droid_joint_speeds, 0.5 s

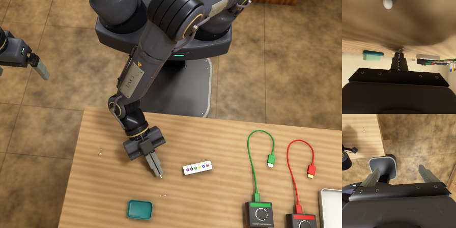R joints 4 6 -2 99 -21 74 0, 398 -320 1033, 0 0 -100, 0 -100 0, 110. L joints -38 71 -7 91 -93 61 -37, 572 34 817, 70 48 -53, -57 82 0, 2. Torso joints 479. Camera 709 87 1672, -35 -4 -94, -10 99 0

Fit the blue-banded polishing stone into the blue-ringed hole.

[0.00, 0.00, 0.00, 0.00, 0.00, 0.00, 0.00, 0.00, 0.23, -0.04, 0.28, -0.62, 0.86, 0.47, -0.45, 1.00, -0.001]
